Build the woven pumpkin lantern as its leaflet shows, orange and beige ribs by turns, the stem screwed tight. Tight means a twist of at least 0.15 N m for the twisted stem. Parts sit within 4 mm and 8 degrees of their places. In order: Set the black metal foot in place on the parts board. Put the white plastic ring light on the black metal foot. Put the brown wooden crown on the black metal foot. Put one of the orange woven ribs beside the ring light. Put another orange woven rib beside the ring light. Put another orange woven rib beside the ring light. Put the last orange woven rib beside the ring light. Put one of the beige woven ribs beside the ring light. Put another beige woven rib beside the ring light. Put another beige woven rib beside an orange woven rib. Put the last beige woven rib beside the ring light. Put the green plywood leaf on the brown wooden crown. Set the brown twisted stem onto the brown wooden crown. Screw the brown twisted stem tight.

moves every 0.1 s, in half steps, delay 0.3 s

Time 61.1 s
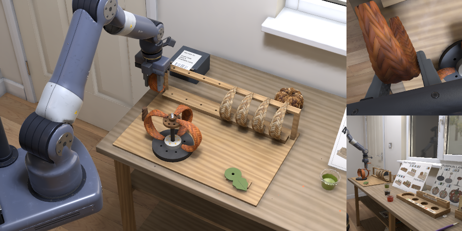C543 R474808622501600502586500450040e443692567

R440506394
R464518385
R484528379
R500530379
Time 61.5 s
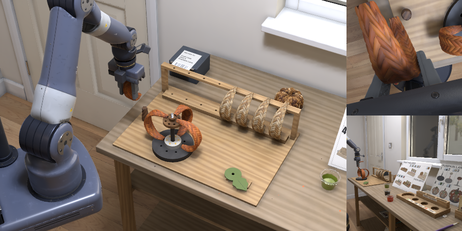C543 R454804604501600501586500449040e431680555

R525526386
R549522391
R574518404
R586516422
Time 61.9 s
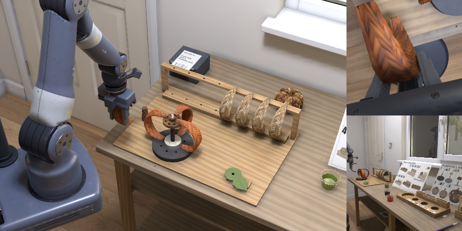C543 R450809579500600501586500449040e431675546

R584516450
R575514479
R560516512
R547520532
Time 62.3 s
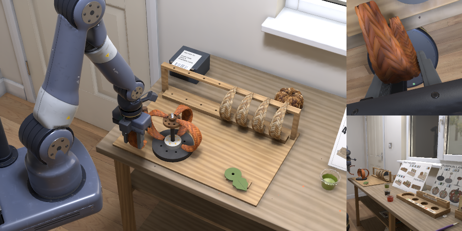C543 R465814558500600501586501449040e442676539

R529522528
R513520515
R505512504
R500504500
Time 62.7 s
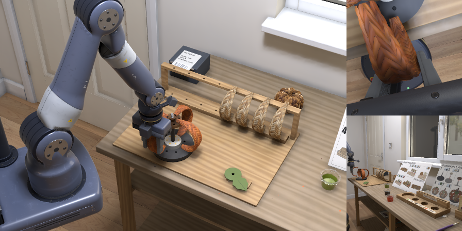C543 R478818559500600500586500449040e452681541

hold
hold
hold
hold
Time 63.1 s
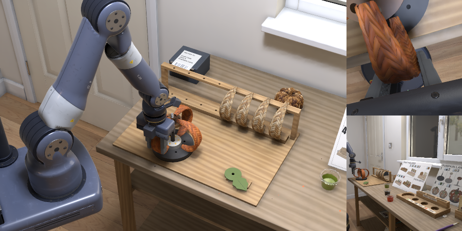C543 R480821561500600500586500449040e455684543

R500500500
R502500501
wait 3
R499500497
R499502497
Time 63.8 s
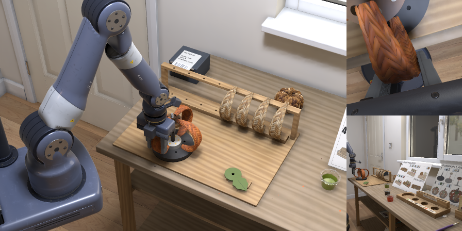C543 R480821561500600500586500449040e455684543

R499504497
R500508500
R500510500
R500508500
R499510497
R499510497
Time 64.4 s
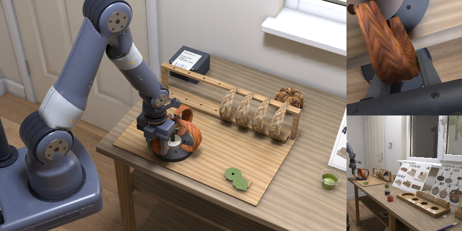C543 R480822561500600500586500449040e456685544

R501506498
hold
hold
R500500500500500500510
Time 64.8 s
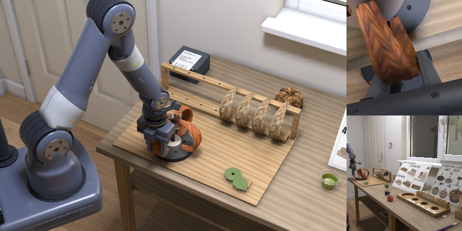C543 R480825561500600500586500449040e458686545

R500500500500500500507
hold
hold
R498488495
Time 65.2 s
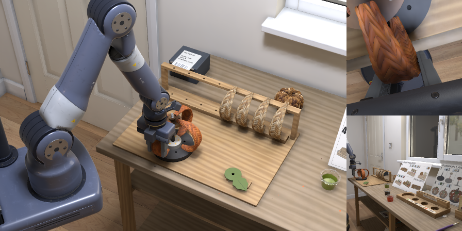C543 R480825561500600500586500449041e458686545

R494468489
R489444482
R484424477
R488412479
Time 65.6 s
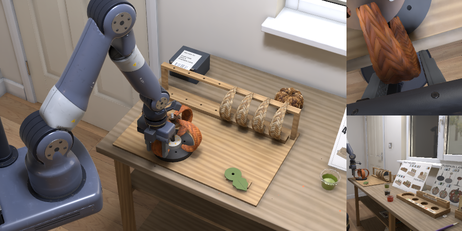C543 R480824561500600500586500449047e457686545

R497408483500500500500
R513420499
R535440520
R556464541
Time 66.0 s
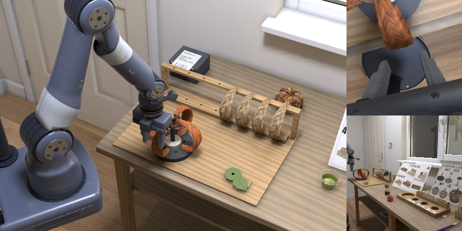C543 R478809557500600500586500449047e444676535

R577486559
R589498571
R593504575
R592504572
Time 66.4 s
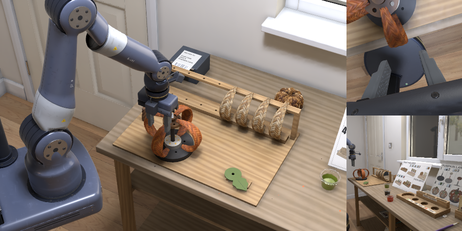C543 R485795561500600500586500449047e438673531

R592504572
R590506573
R592510574
R591516570
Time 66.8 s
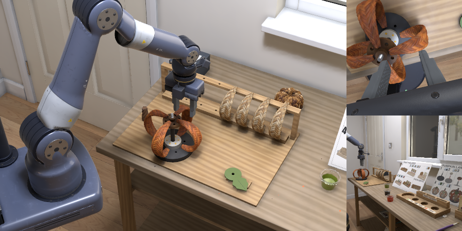C543 R505795578500600500586500449047e452681541

R588524564
R572528550
R551526534
R528516517
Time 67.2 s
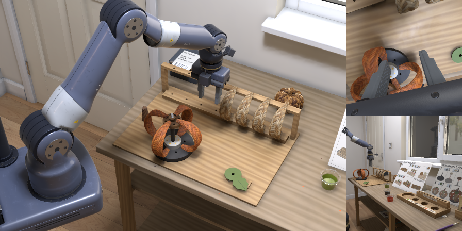C543 R525797594500600500586500449047e466696552

R509506504
hold
hold
hold
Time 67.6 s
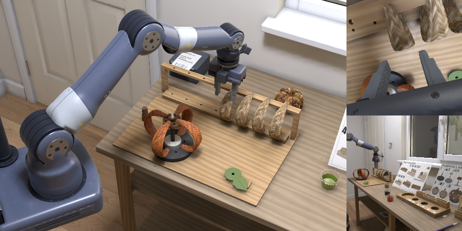C543 R536803603500600500586500449047e474709558

hold
R499518497
R498540495503498499500
R498558495
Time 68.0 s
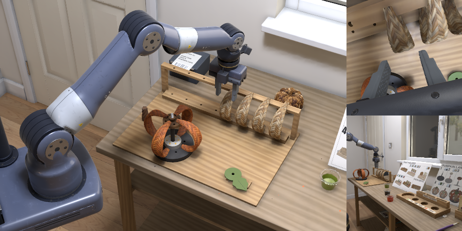C543 R536803603500600500586500449047e474709558

R497562497
R496562498
R498554499
R500538500
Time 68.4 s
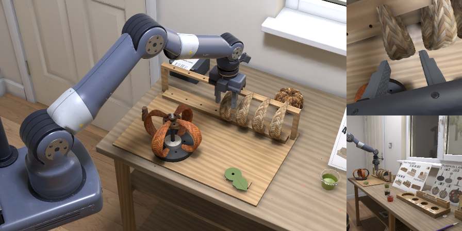C543 R536813602500600501587500450047e476712558

R499522497
R499510497
hold
hold
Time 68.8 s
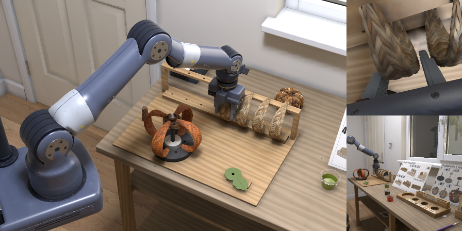C543 R536824603501600501587500450047e478718561

R498498499500500500483
hold
hold
R499498497
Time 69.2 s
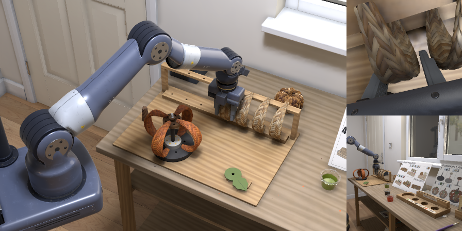C543 R536825602501600501587500450047e479719561

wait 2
R499480497
R498460495
R491442485500502500500
R481432474500504500500
